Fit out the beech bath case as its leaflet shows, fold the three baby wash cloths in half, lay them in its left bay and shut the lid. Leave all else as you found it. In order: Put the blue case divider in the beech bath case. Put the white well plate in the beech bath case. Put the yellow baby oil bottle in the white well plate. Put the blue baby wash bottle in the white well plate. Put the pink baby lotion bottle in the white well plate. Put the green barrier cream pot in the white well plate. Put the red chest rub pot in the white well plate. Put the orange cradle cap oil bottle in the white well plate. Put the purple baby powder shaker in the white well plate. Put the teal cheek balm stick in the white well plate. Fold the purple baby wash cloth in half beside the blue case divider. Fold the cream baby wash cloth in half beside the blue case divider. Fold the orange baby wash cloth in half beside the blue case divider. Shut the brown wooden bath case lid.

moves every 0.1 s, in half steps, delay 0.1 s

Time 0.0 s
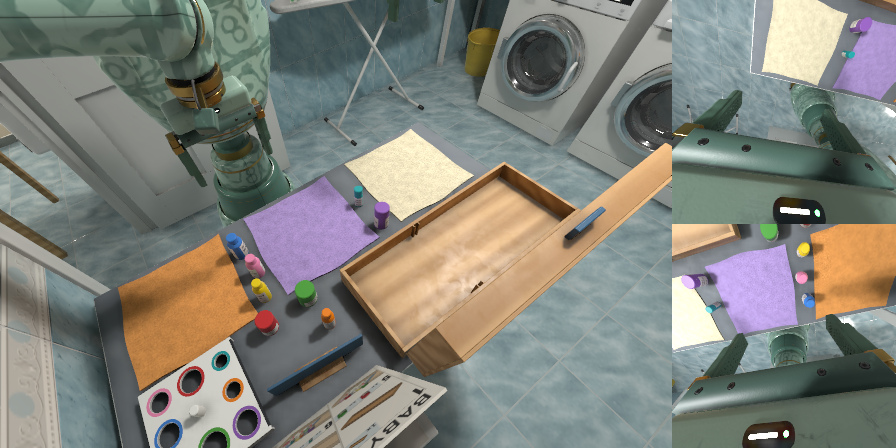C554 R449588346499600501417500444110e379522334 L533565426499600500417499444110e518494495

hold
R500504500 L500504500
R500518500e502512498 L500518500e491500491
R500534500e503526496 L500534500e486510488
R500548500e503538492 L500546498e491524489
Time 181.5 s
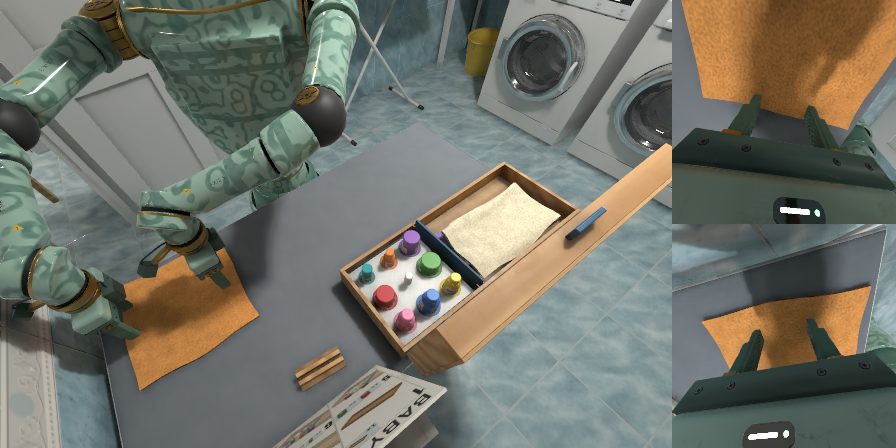C554 R383648301501600501444500583060e349570362 L422648327501600500444500583061e486574357

R500526498 L500526500
R500512500 L500512500
R500504502
hold
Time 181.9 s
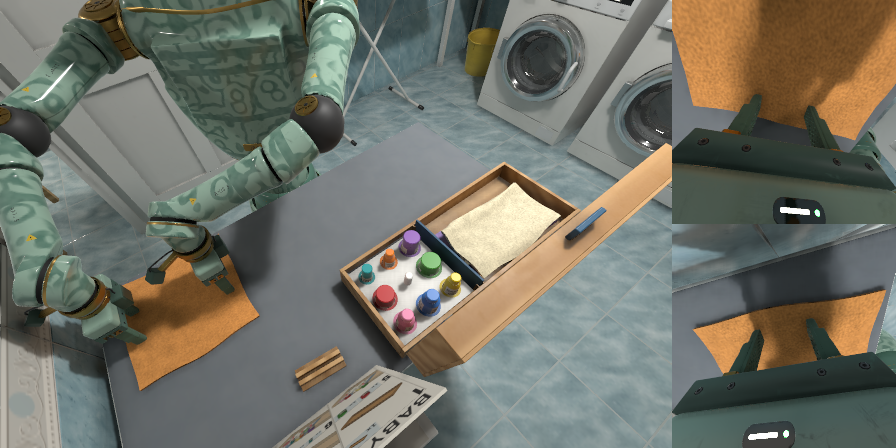C554 R383653301501600500444500583060e351574361 L422652326500600500444500583061e485578357

hold
R500498500
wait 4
L498500500
hold
hold
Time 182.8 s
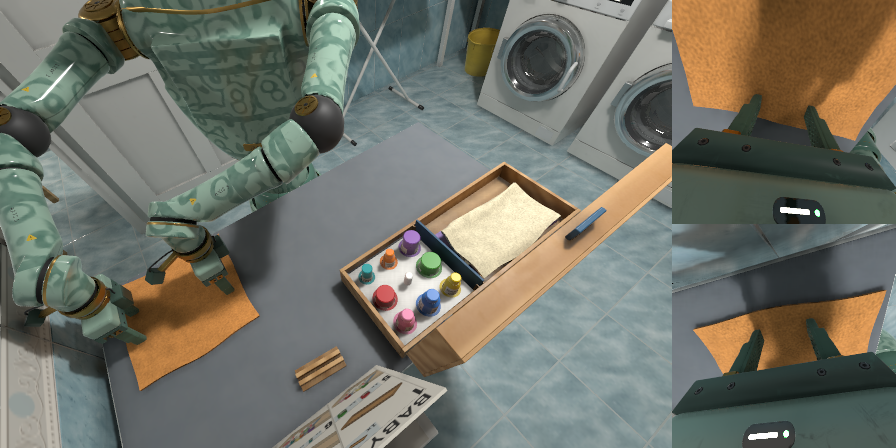C554 R383653301501600500444500583060e350574361 L422653326500600500444500583061e485578357

hold
R500500502
R500502502 L500502502
R500506502 L500504502
R500506500 L500506502
R500506500 L500506502
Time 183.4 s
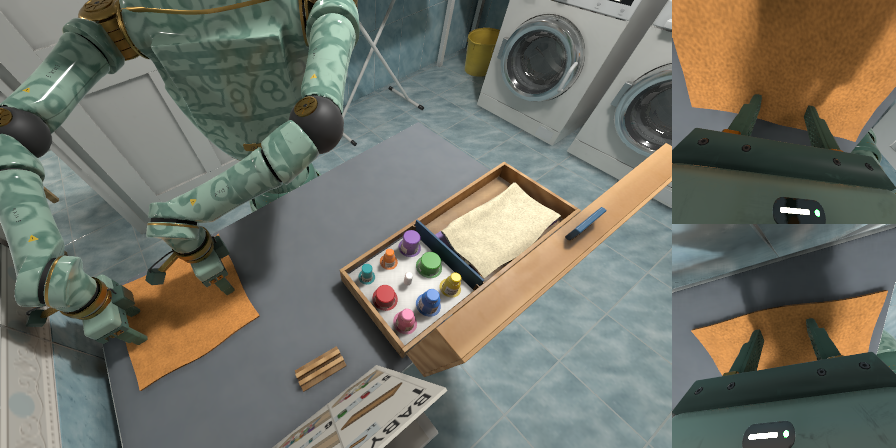C554 R383654301501600500444500583060e351575361 L422653326500600500444500583061e484578357

R500504500 L500506502
R500506500
R500506500
hold
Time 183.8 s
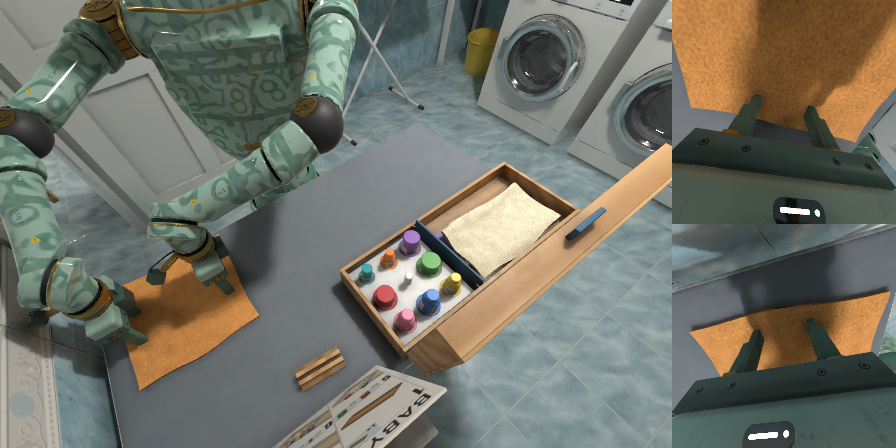C554 R383655301501600500444500583061e351575361 L422653326500600500444500583061e484579358

R500506500
R500506500498500500494 L500506502500500500494
hold
R500504500500500500500 L502504500
hold
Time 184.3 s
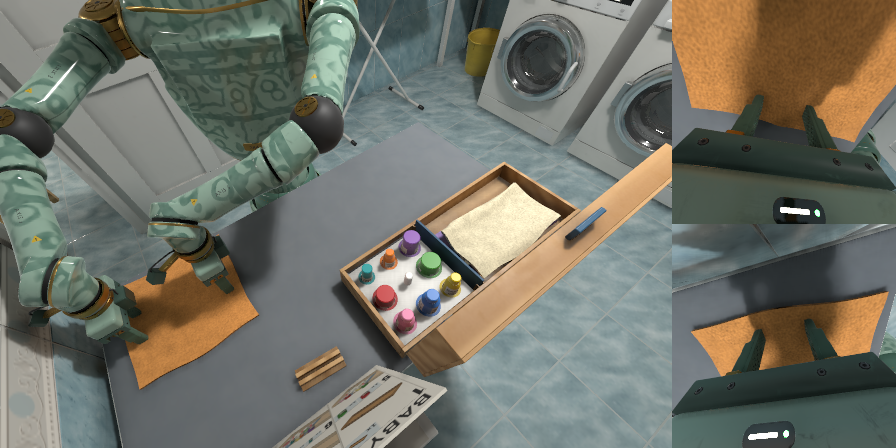C554 R383655301500600500444500583056e351575361 L422653327500600500444500583056e484579358

R500506500500500500493 L502506500500500500493
hold
L502504498
L502504498500500498500
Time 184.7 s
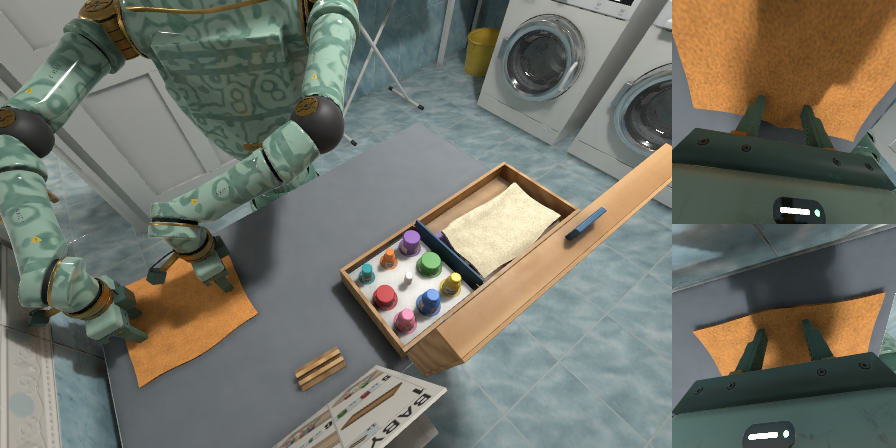C554 R383655301500600500444500583050e351575361 L422653327499600500444500583050e485579358

R500506500500500500493 L502506500500500498493
hold
L502504500
R500504500
R500506500500500500492 L502506500500500500493
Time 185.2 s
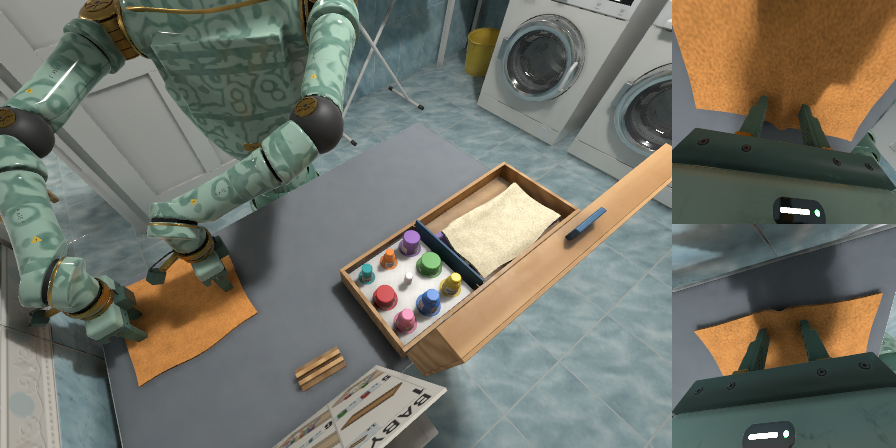C554 R383655301500600500444500583044e351575361 L422653327500600500444500583044e484579358

hold
hold
hold
R500504500500500500493 L502504500500500498492
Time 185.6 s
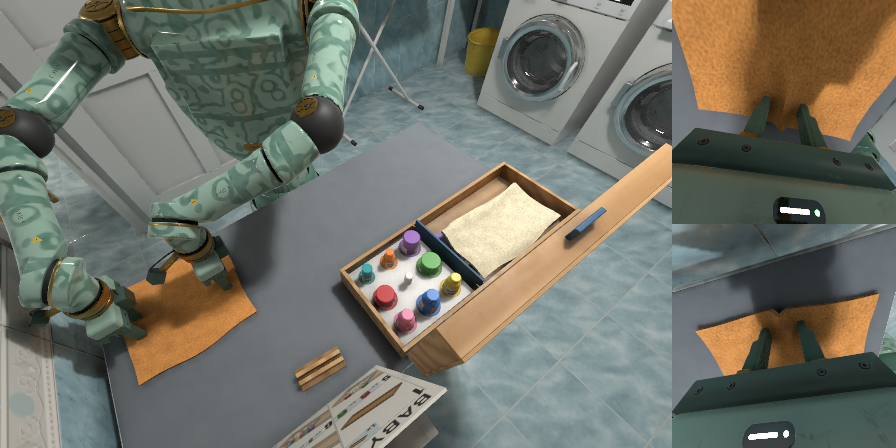C554 R383655301500600500444500583037e351575361 L422653327500600500444500583038e484579358

hold
R500506500 L502506498
hold
R500506500500500500493 L502506500500500500493
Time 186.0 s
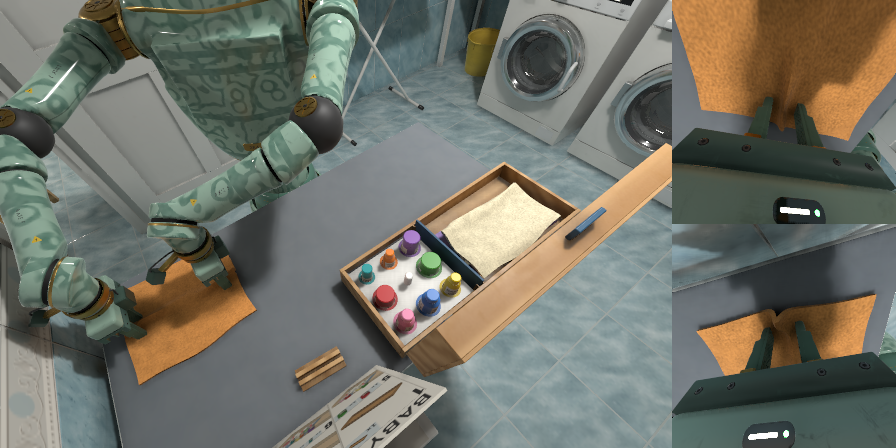C554 R383655301500600500444500583032e351575361 L422653327500600500444500583031e484579358

hold
L502504500
hold
R500506500500500500492 L502506500500500500493
hold
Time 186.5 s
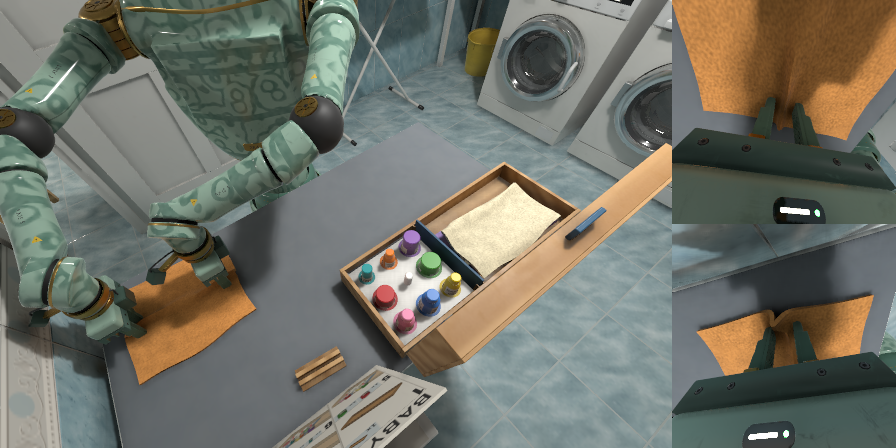C554 R383655301500600500444500583026e351575361 L422653327500600500444500583025e484579358

hold
hold
R500506500500500500493 L502506500500500498492
hold
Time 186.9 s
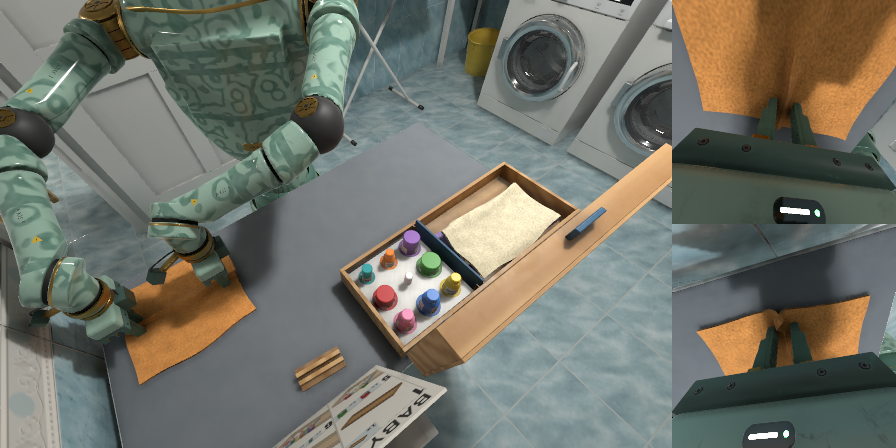C554 R383655301500600500444500583014e351575361 L422653327500600500444500583013e484579358

hold
hold
R500506500500500500495 L502506500500500500495
hold
hold
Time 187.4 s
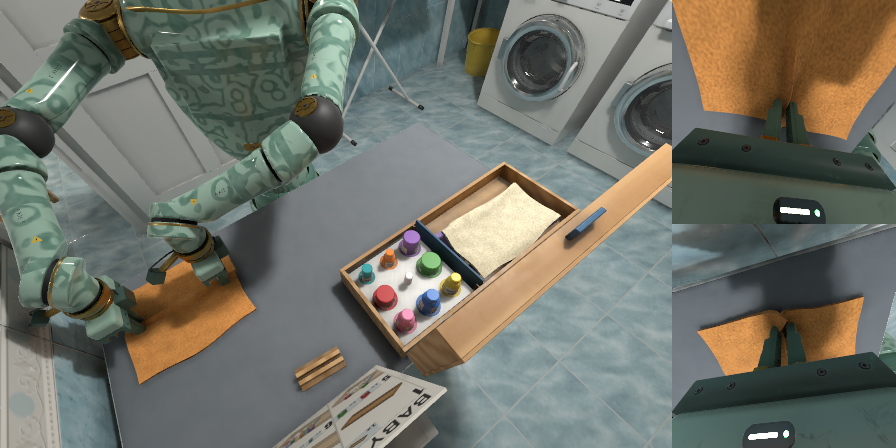C554 R383655301500600500444500583010e351575361 L422653327500600500444500583008e484579358

hold
R500506500500500500495
R500506500500500500495
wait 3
R500506500500500500490
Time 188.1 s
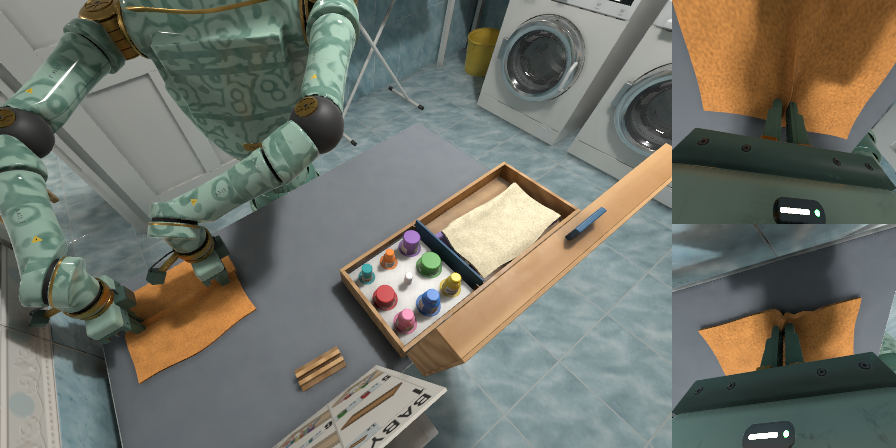C554 R383655301500600500444500583006e351575361 L422653327500600500444500583008e484579358

hold
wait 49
R500500500 L502500500
R500492500 L500492500
R500484500500502498500 L500484500
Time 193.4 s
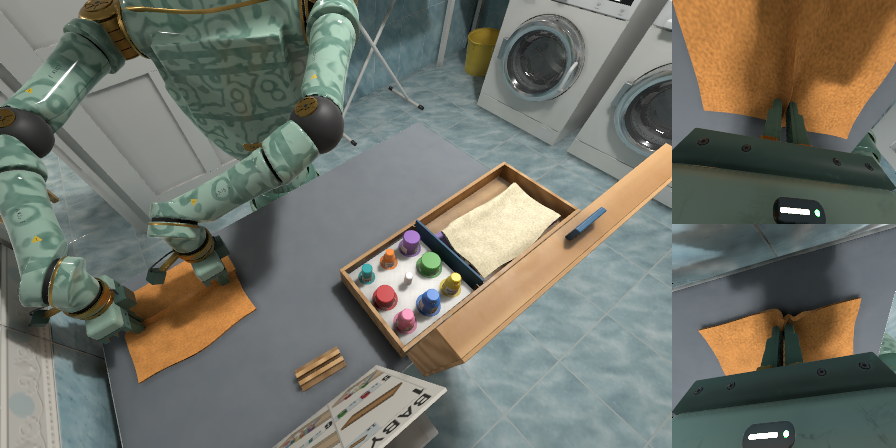C554 R383655301500600500444500583005e351575361 L422653327500600500444500583008e484579358

R498474500 L500476500502500500495
R498470502 L500472502
R500470502 L502470502
R502470502 L502470502
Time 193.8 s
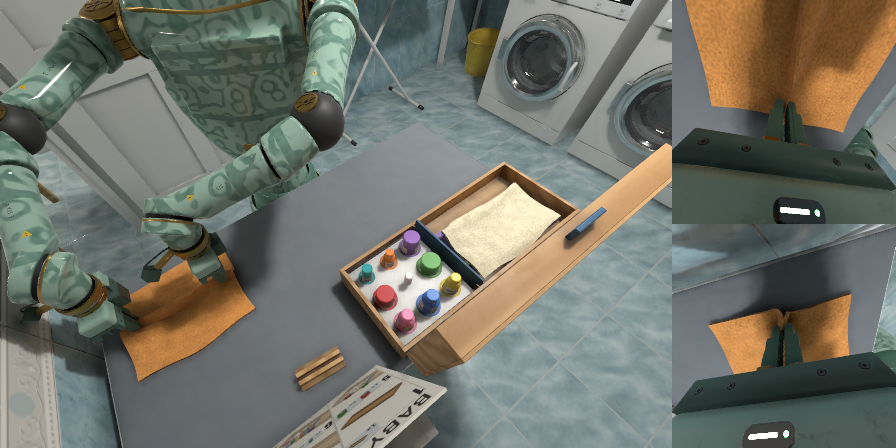C554 R383650301501600500444501583005e349572362 L422649326500600500444500583004e485576357

R501470504 L502470502
R501460506 L503460504
R503450510500502500500 L503450508500502498500
R506444511 L505444509
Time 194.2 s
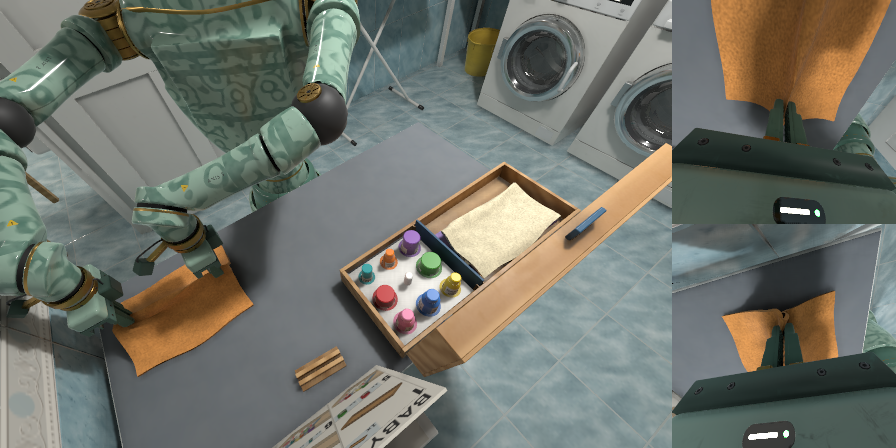C554 R383643301501600500444501583005e347568362 L422642327500600500444500583004e487572356

R506446513500502500500 L507446509502502500500
R506446513500502500500 L509446507502502500500
R508444513 L507444509500502500500
R508444517502502500500 L511444511500502500500
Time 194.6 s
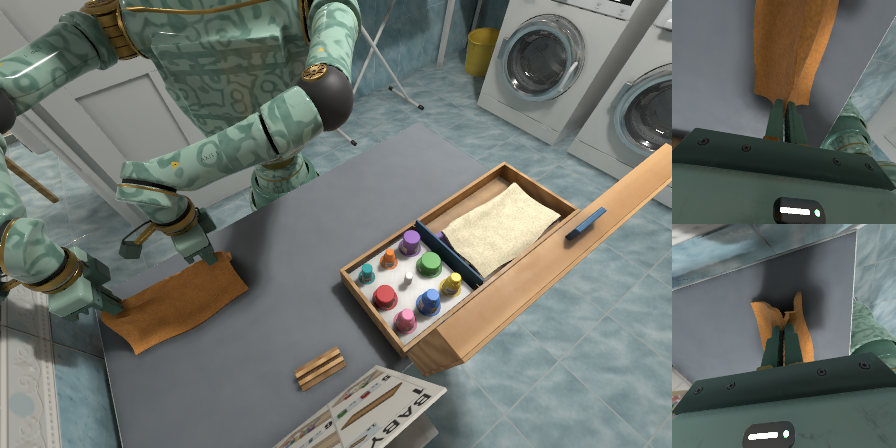C554 R384632304501600499446501584005e344561363 L424631328501600501445500584004e489565356

R511448523502504500500 L515448510500504500500
R518452530500510500500 L524452511502510500500
R523454537500516500500 L532456514502516500500
R528460545502522500500 L539462517500522500500
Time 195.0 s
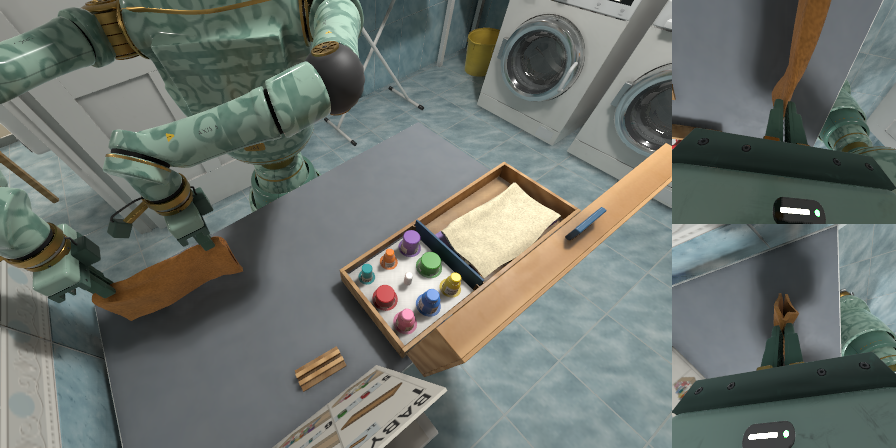C554 R387621308501600500449501586005e342554364 L427620330500600500449500586004e494558356

R533466552502526500500 L545466516500526500500
R534472556500528500500 L547474518502526498500
R534476558500528500500 L547478518502526498500
R534480560500526498500 L545482520498526498500
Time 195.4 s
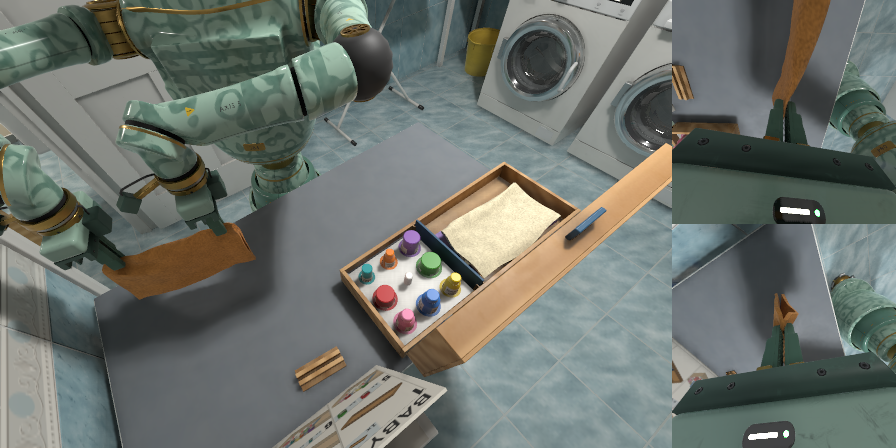C554 R394613319500600499467501594005e338549367 L437613334501600500466500594004e506554358

R534484562498526498500 L543484521496526499500
R534488562496524499500 L539488521496526499500
R532492562494524499500 L537490521496526499500
R532494562494526497500 L535492524494526499500
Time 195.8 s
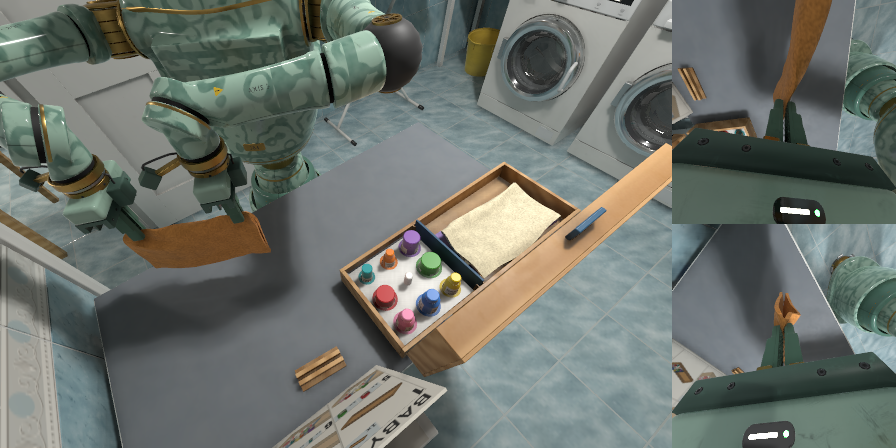C554 R401610332501600496484504599005e337547368 L446609338501600497484503599004e516553360

R530494559494524497500 L533494524494524499500
R525496549496520499500 L527496519494520499500
R519496536498514500500 L520496514496514499500
R511498519500508500500
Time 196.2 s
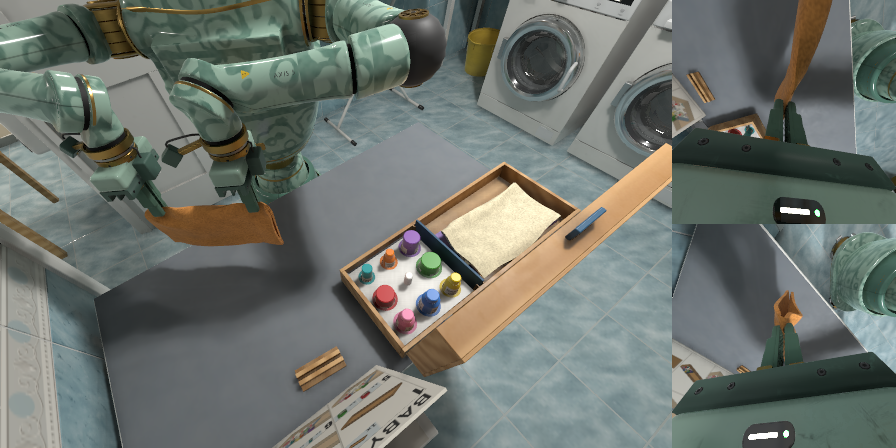C554 R407609343501600491500509600005e337547368 L452608342500600492500508600004e523554363

R503498508
L500500502
hold
hold
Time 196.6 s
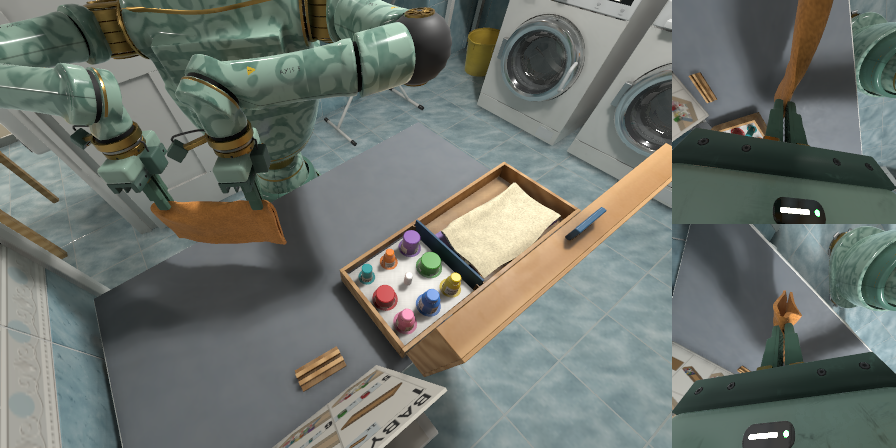C554 R408609345501600492502508600005e337547368 L453608342501600492502508600004e524554363

L500498500500502500500
hold
hold
hold
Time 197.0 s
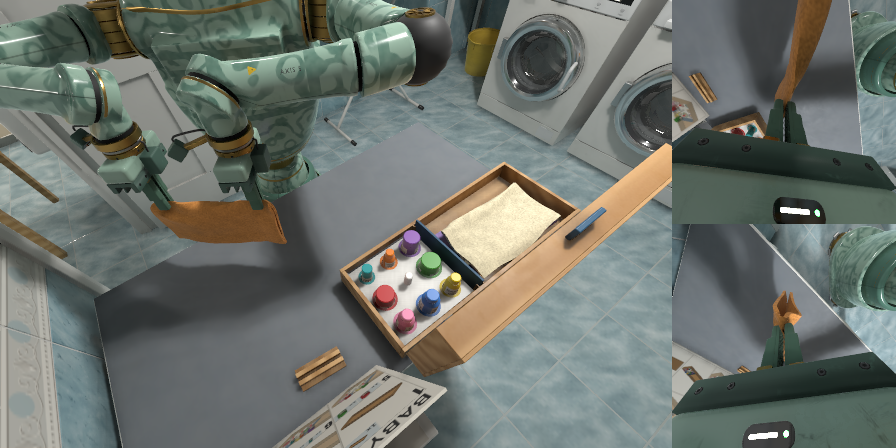C554 R408609345501600492502508600005e337547368 L453608342501600492502508600004e524554363

hold
hold
R498500502
hold
hold
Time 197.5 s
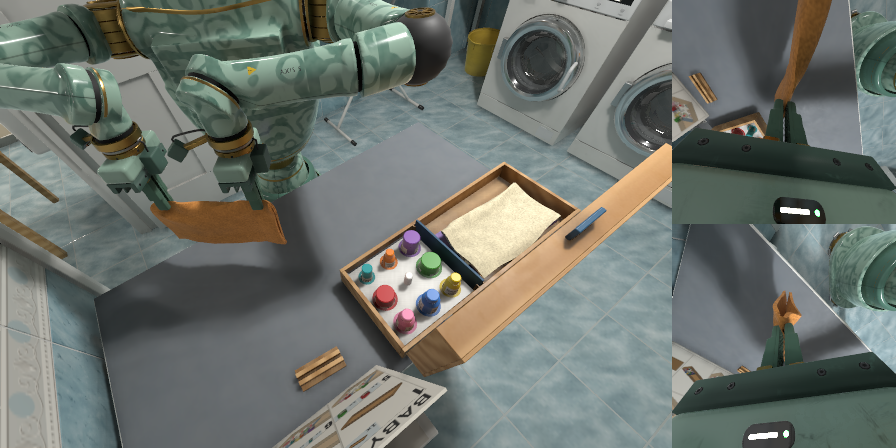C554 R407609345501600492502508600005e337547368 L453608342501600492502508600004e524554363

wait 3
B499505507
B498514520
B497523534
B495532547
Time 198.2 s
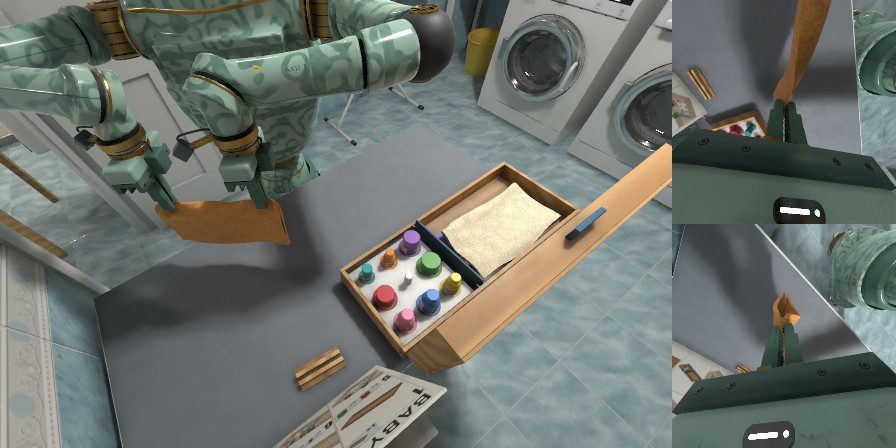C554 R414609344501600492499508600005e347547364 L460608344501600492499508600004e533553369

B493540558
B491545566
R502498502498500500500 B490549573
B490552577
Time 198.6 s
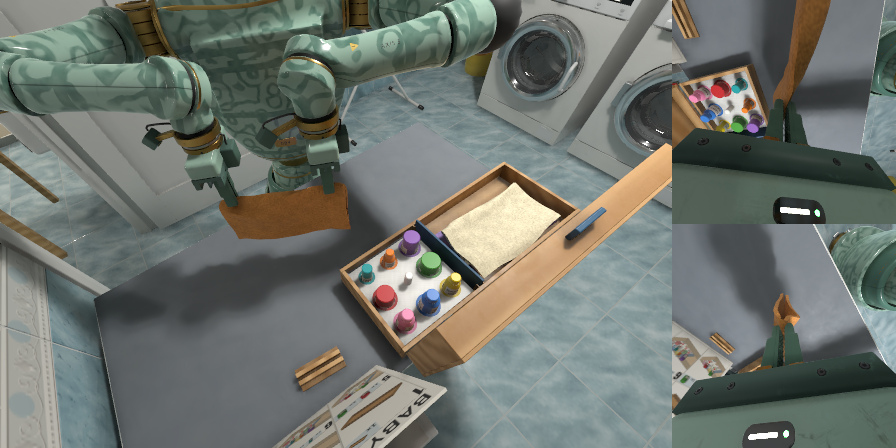C554 R446609346502600492484508598005e373547355 L492608351502600492484508598004e557554385

B490554579
B490553577
R499498504 B490550573
L496498503 B491545566
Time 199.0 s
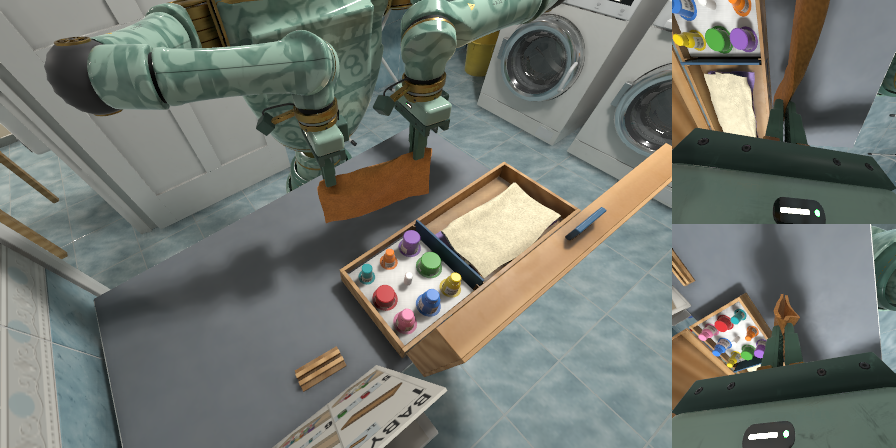C554 R498609358504600492460509591005e429547350 L540608375504600493460508591004e598554429

B493538556
B495531545
B497523533
B498513519
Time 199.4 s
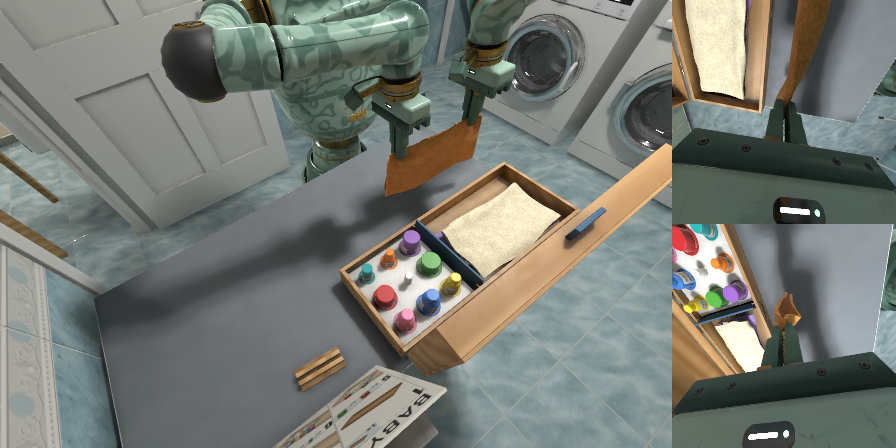C554 R524609371505600493448509585005e453547352 L564608394505600493448508585004e611554450

hold
hold
hold
L500500502500498500500
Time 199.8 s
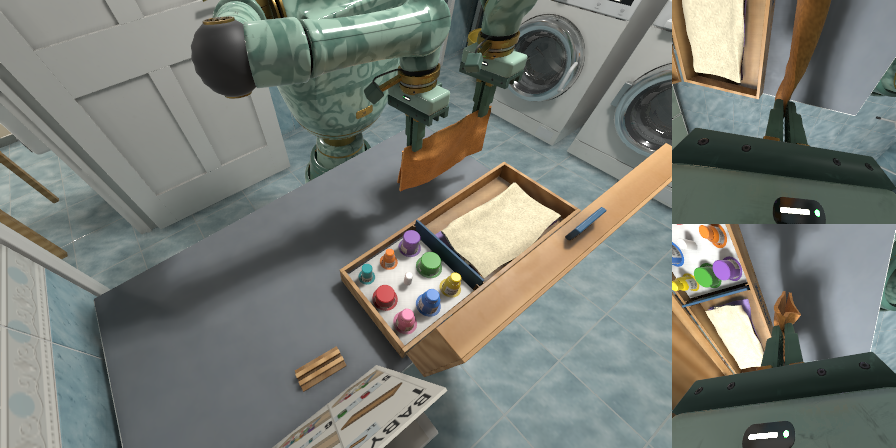C554 R530609375506600493445509583005e459547353 L569608399505600494445508583004e614554457

hold
hold
hold
hold
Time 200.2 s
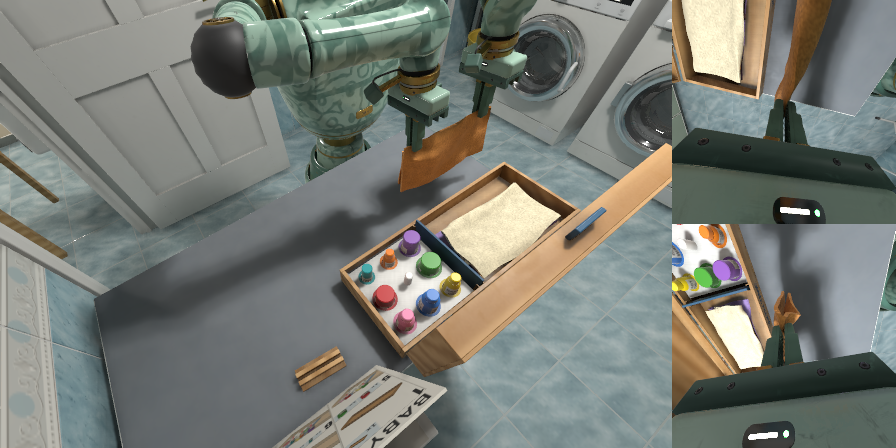C554 R530609375506600493445509583005e459547353 L569608399505600494444508583004e614554457

hold
hold
hold
hold
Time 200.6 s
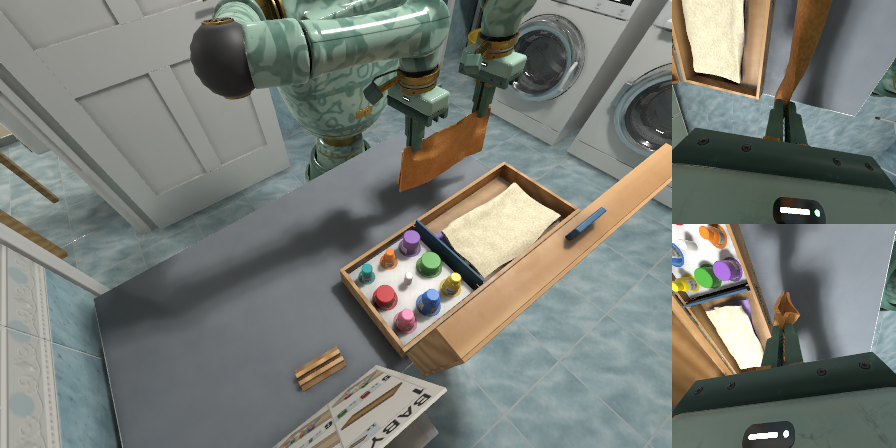C554 R530609375506600493445509583005e459547353 L569608399505600494444508583004e614554456

hold
hold
hold
R509496489498500498500 L509498489498500498500
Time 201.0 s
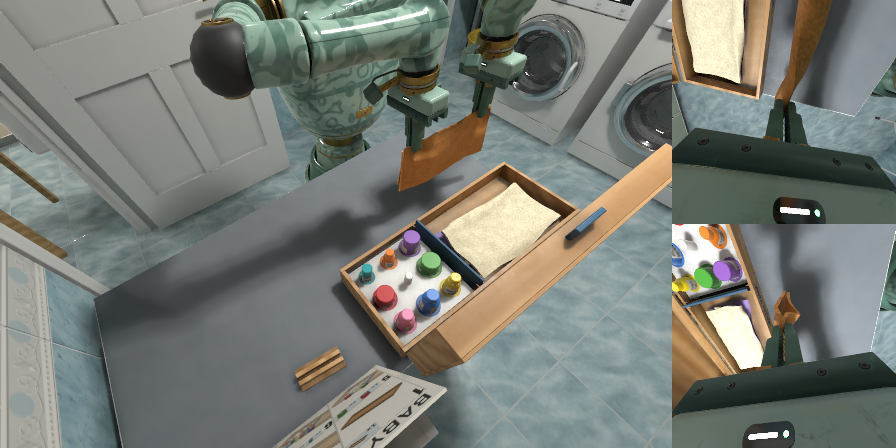C554 R530609375506600493445509583005e459547353 L569608399505600494444508583004e614554456

R521494475496500497500 L521494475496500497500
R535492457491498495500 L535492459491500495500
R543490446489498493500 L542492448489498493500
R547490441487498492500 L547492443487498492500
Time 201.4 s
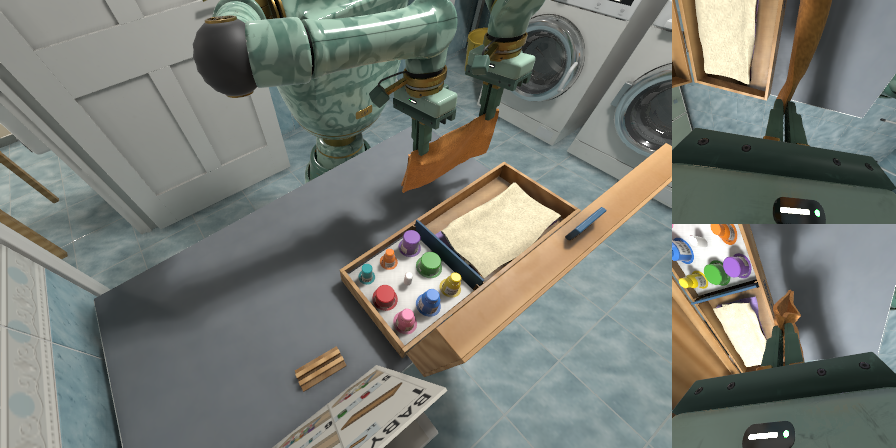C554 R534608370507599490445512583005e461547354 L573608394507599491445512583004e614554456

R547490439487500492500 L549492441487500492500
R549492439489500491500 L549492439487500492500
R548494437489500491500 L549494439487500490500
R549496439487500492500 L549496439487500490500
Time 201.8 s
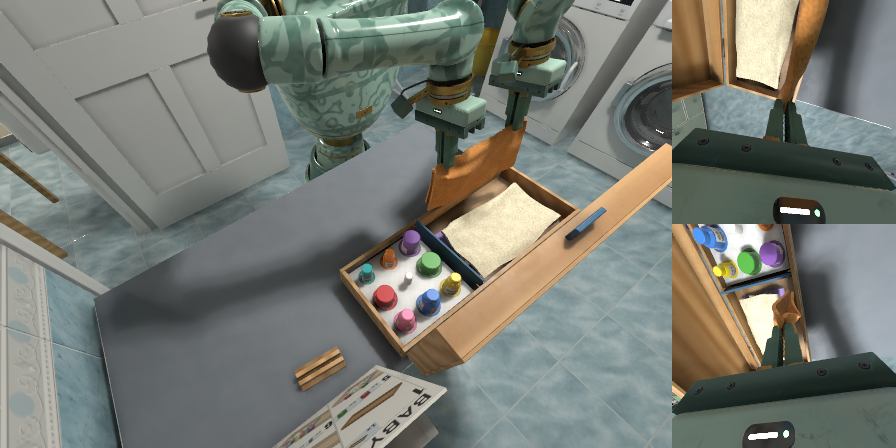C554 R544607357512598483446521581005e466546355 L582606382512598483445521581004e613557453

R549496439487500492500 L547496439489500491500
R547498439487498492500 L547498439489500491500
R547498439489498491500 L547498439487500492500
R541500446491500493500 L543500446489500493500
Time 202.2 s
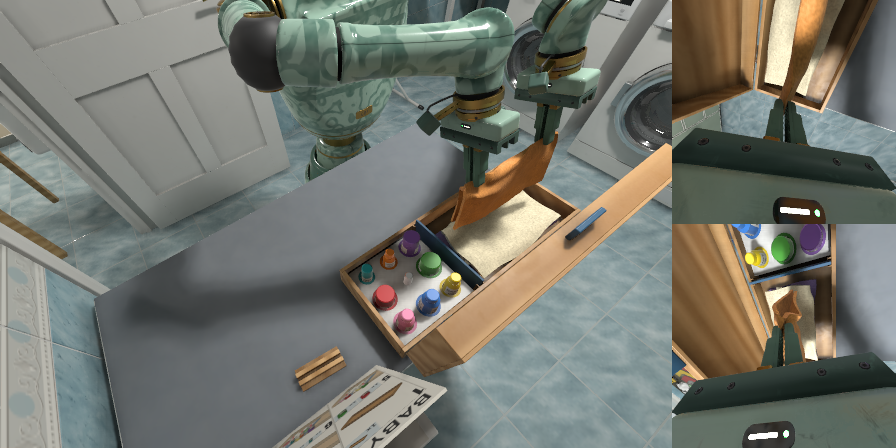C554 R555607342518595474447532579005e474548357 L594606367518595475447531579004e609560448

R536502453493500495500 L536502453491500493500
R531504460494500497500 L529504460
R526506464496500497500 L524506465
R524508469 L522508467496500499500
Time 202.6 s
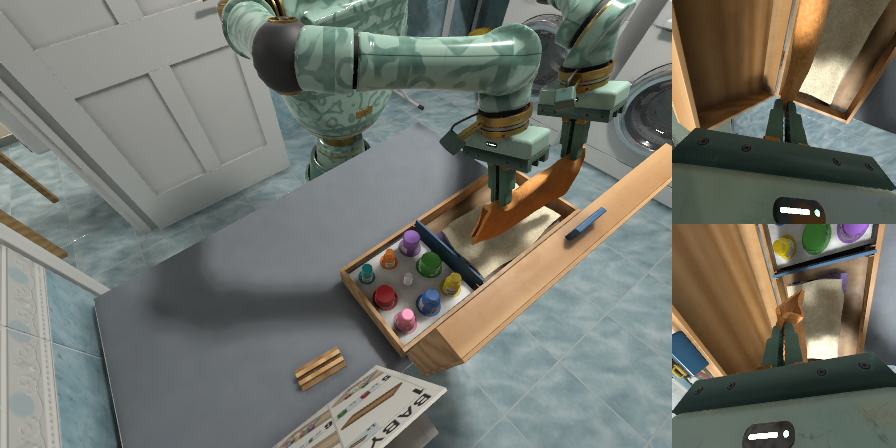C554 R562607333520593470448536577005e480551359 L601607357520593471448536577004e605563443

R520514471498500498500 L520512471
R514520482 L512518480
R507522491498500498500 L505522491
R500518498 L502520498
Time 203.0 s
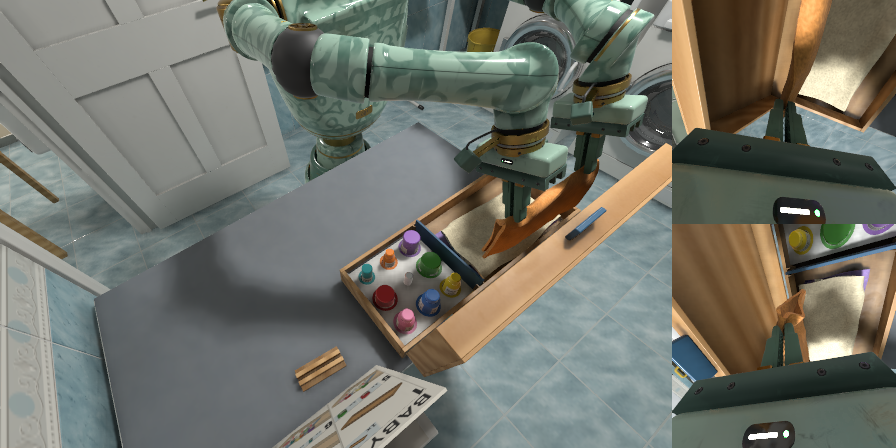C554 R566611327521593470448537577005e484555360 L604610352521593470447537577004e603565440

R500514500 L500514500
hold
L498502500500500498500
hold
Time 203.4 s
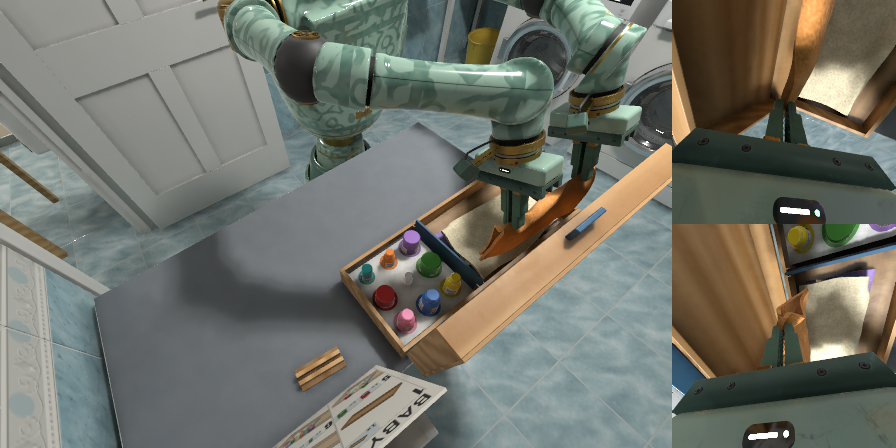C554 R566614327521593469448537577005e484556360 L604613352521593469448537577004e602567440

hold
hold
hold
hold
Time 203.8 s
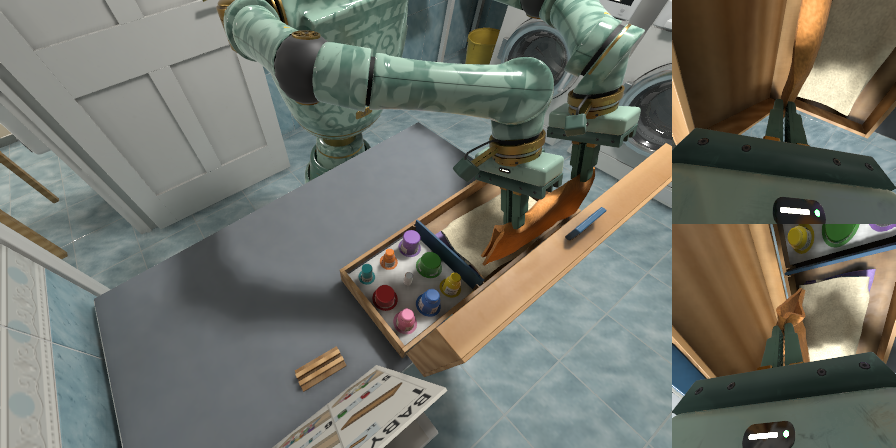C554 R566614327521593469448537577005e484556360 L604613352522593469448537577004e602567440

hold
hold
hold
L500498502
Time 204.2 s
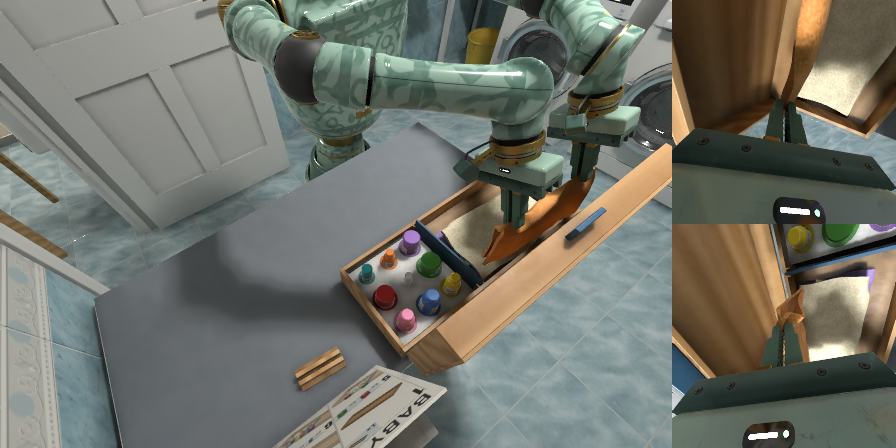C554 R566614327521593469448537577005e484556360 L604613352522593469448537577004e602567440

hold
L500498502
L500498502
hold
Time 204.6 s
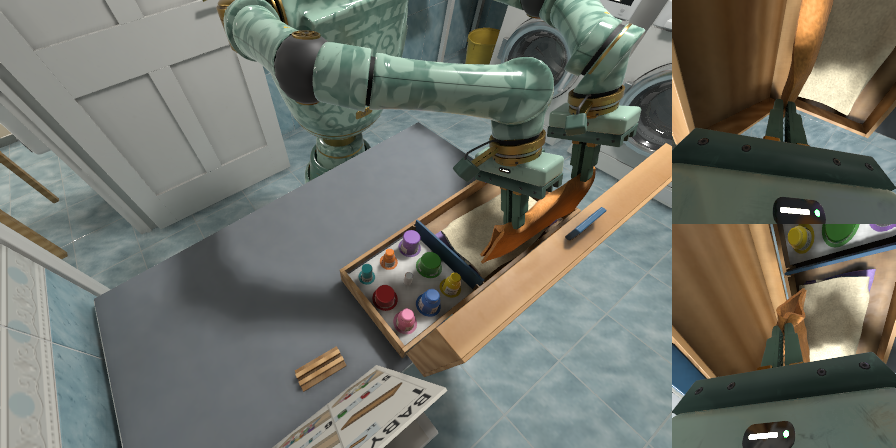C554 R566614327521593469448537577005e484556360 L604613352522593469448537577004e603567440

hold
hold
hold
hold
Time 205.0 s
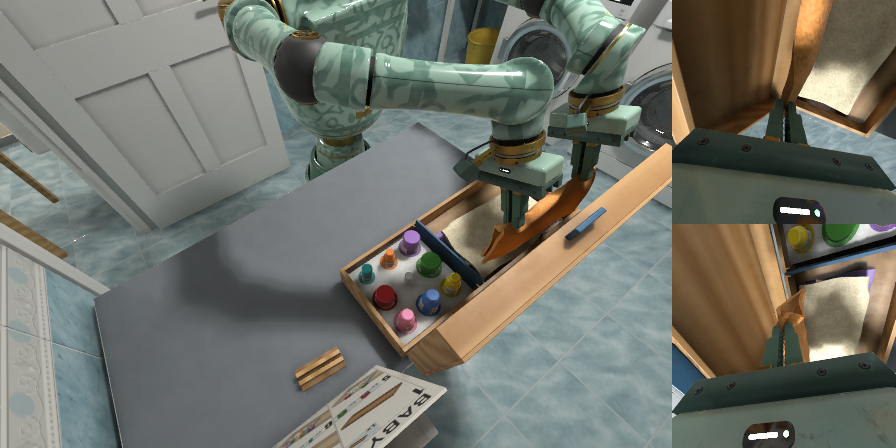C554 R566614327521593469448537577005e484556360 L605613352522593469448537577004e603567441

R502500500498500498500 L497500504498500500500
R504502499496500499500 L495500507496500499500
R504504497496500497500 L493504511496500497500
R505508495496500497500 L494508513496500497500
